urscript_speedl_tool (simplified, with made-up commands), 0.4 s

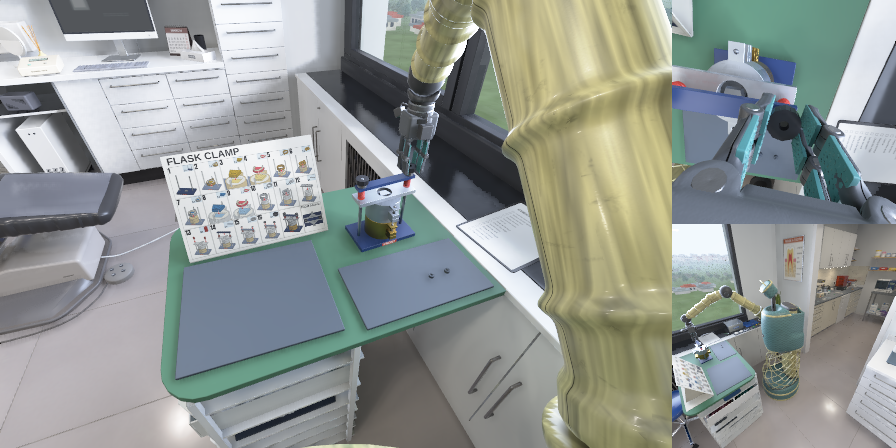R 209 421 760, 0 100 1, 96 0 27, 32. Base. Head -5 40. Camera 653, 0 64 76, 100 0 0

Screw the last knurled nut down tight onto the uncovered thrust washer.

speedl(in_tool([-0.005, -0.001, 0.003, 0.00, -0.01, -1.46]), a=5)
rq_move(155)
set_base([0.000, 0.000, 0.000])
set_head([0.00, 0.00])
